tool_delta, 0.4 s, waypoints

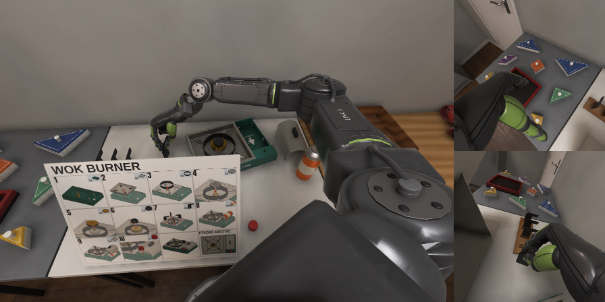R -198 485 412, -16 93 -32, -98 -11 15, 0, tips 15 43 124, 23 55 125, 6 54 125, -10 40 60, -21 40 55. L -614 293 207, 35 91 21, 88 -25 -40, 96, tips 15 12 123, 21 -106 124, 4 -106 125, -13 -107 122, -28 -104 102. Base. Head -36 51. Camera 614, 0 78 63, 100 0 0

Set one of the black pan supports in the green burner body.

R499408481494499516500t508543470i495475486m499476484r500501497l500501497 L500499500t500500500 B500500500
